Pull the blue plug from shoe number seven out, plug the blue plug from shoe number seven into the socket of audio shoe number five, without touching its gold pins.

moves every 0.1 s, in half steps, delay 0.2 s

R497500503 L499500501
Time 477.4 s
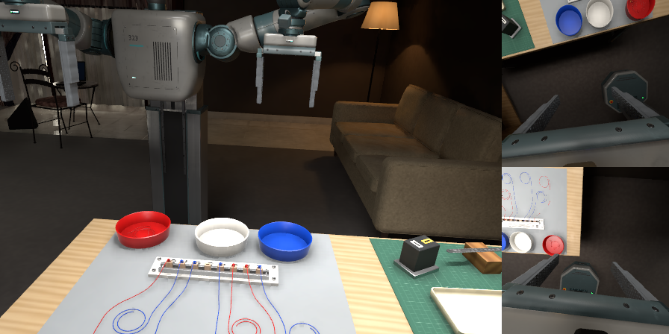C521 R398539423500600500401500514128e341483484 L524547487500600500401500514128e575475554

hold
L503504500
L507510496497498500500e508522500
L513518488494496503500e514540501
R500500503 L519526479491494503500e518558499
L522532471491492503500e523572495
L522542465490492504500e522590488
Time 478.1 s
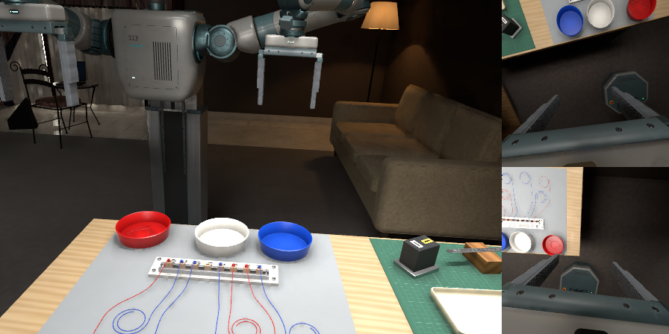C521 R398539423500600500401500514128e341483484 L525548486499600499401499513128e576478554

L520550457490492504500e522602482
L516558450487492504500e515614472
L511562441489492502500e511624462
L501564434487492501500e503628453
Re501502499 L488566429487494501500e495628442
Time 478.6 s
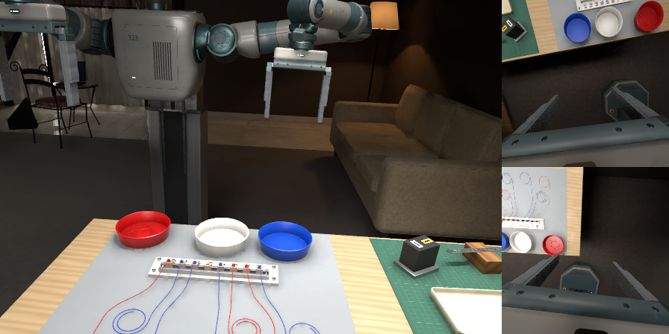C521 R398539423500600500401500514128e341483484 L530556478496600493400497508128e581495553

L477564423487496501500e487624436
L466558420486498499500e476618427
L456550418487498498500e468606418
L448544420489500497500e461592414
L445534423487500495500
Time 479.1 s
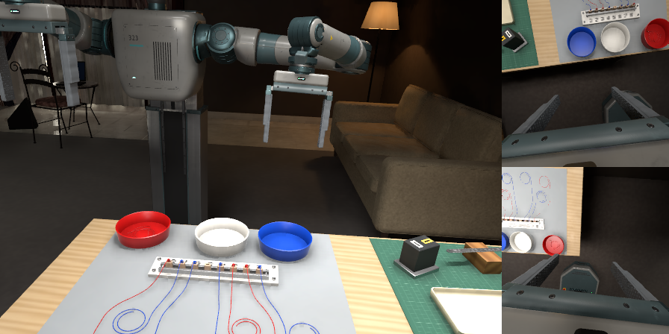C521 R398539423500600500401500514128e341483484 L528569464495599484400496504128e580520542

L444526432487502495500
L448518442489502497500
L455512452492502497500e467536446
L466508463
L475504476494500497500
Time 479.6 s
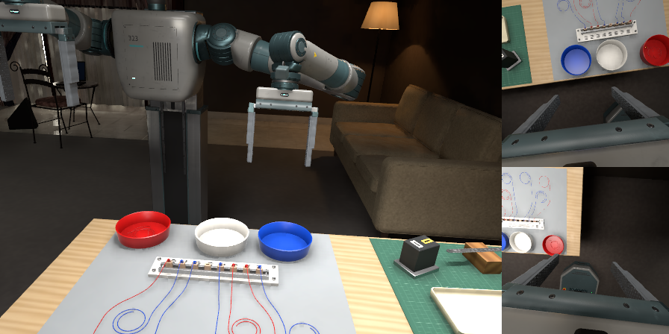C521 R398539422500600500401500514128e341483484 L518576449497597477400498505128e572536526

hold
hold
hold
hold
hold
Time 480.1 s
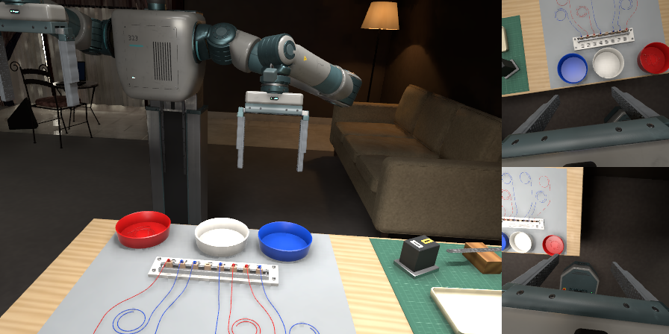C521 R398539423500600500401500514128e341483484 L514577443499597474400500505128e568539520

hold
hold
L498500504
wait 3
L485502487500500500489
L470506468500500500464
L447510440
L429514415500500500474
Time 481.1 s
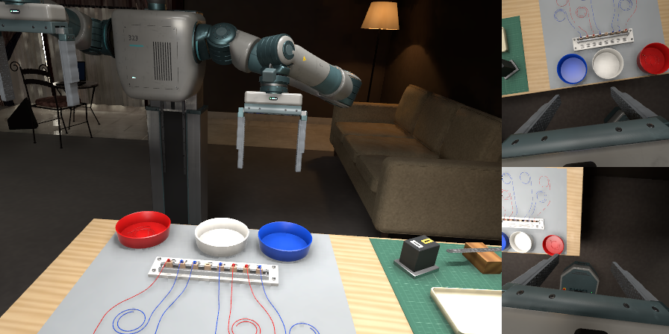C521 R398539423500600500401500514128e341483484 L512578442499597474400500505093e567540518

L416518401
L410520392499500499475
L409522391
L408524389499500499473
L408526389
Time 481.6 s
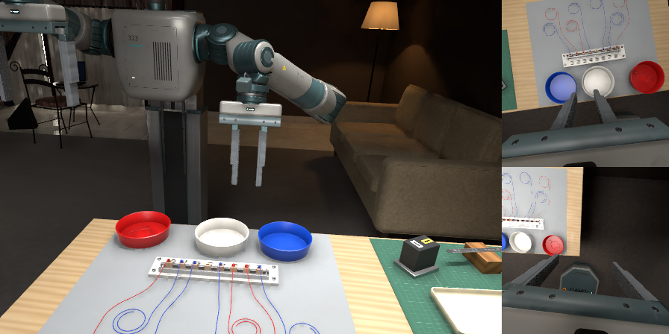C521 R398539422500600500401500514128e341483484 L497581423498597475400500505041e549548499

L409530391
L410538392
L413544398
L424550410
L439550426
